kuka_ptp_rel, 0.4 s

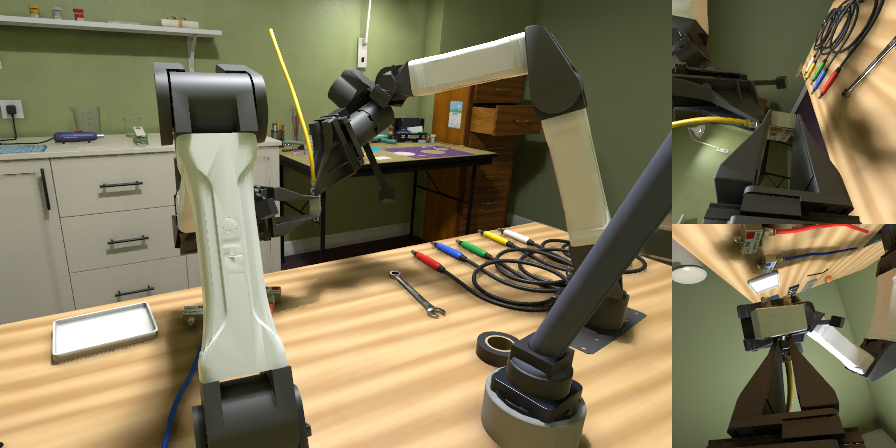R joints 23 21 82 42 31 -41, 421 -8 181, -6 90 -43, -99 1 16, 12. L joints 16 31 117 -56 11 98, 395 22 160, -9 -100 -1, -17 2 -99, 27. Camera -194 421 363, 76 -58 -31, -60 -80 2

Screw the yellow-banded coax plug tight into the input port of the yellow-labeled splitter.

R: PTP_REL {A1 -0.12, A2 0.02, A3 0.03, A4 -0.01, A5 -0.13, A6 0.33}
R: GRIP(8.5)
L: PTP_REL {A1 0.08, A2 0.00, A3 0.00, A4 0.02, A5 0.19, A6 0.01}
L: GRIP(17.0)
